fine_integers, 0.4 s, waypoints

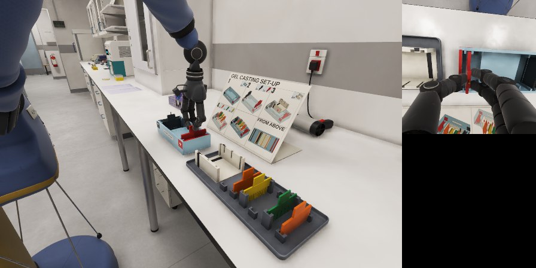R 626 -388 109, 0 7 -100, 13 99 7, 2, tips 0 -13 176, 15 11 178, -15 11 178. Base. Camera 199 -951 397, 58 70 -42, 77 -64 -1
62613,-38796,10941,-2009,-31325,-1149,226,0,-1337,17582,1517,1141,17761,-1517,1138,17761,0,0,0

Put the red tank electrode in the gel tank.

62643,-38753,9979,-1994,-31387,-1020,0,0,321,16792,1517,-192,17191,-1517,-195,17191,11,71,0
